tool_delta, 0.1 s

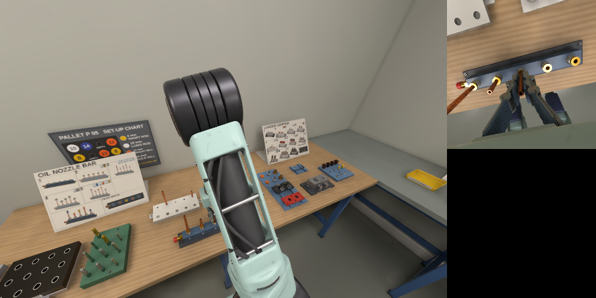R -44 644 402, 0 100 0, 93 0 38, 9. Base. Camera 740, 0 55 83, 100 0 0

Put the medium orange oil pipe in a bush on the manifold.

R500500502500500500491 B500500500
